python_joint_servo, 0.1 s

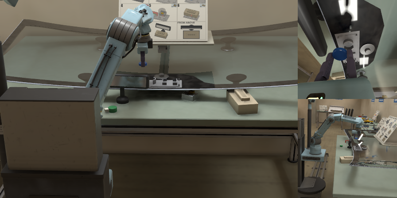R joints 44 34 42 72 -53 99 51, 581 -200 1004, 0 -1 -100, 100 8 0, 34. Torso joints 373. Base. Camera -1383 -354 1632, 92 6 -38, 6 -100 -1
arm.servo_j([0.772, 0.591, 0.724, 1.252, -0.920, 1.720, 0.882])
arm.gripper.move(0.034)
torso.move(0.373)
base.move(0.000, 0.000, 0.000)

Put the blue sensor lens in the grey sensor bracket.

arm.servo_j([0.752, 0.665, 0.680, 1.181, -0.936, 1.709, 0.908])
arm.gripper.move(0.026)
